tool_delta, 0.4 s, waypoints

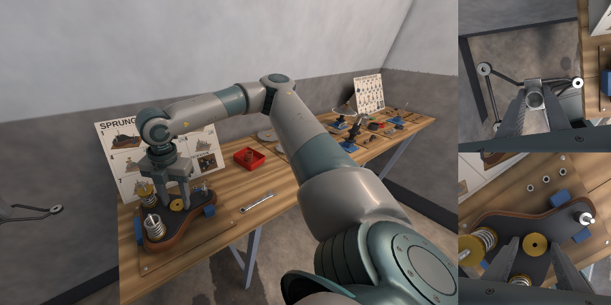R -162 418 329, 0 100 0, 98 0 -19, 58. L -497 305 206, 0 100 0, 86 0 51, 30. Base. Head -38 35. Camera 489, 0 57 82, 100 0 0

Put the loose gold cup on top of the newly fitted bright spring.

R500500506500500500500 L500500499500500500470 B500500500 E500500
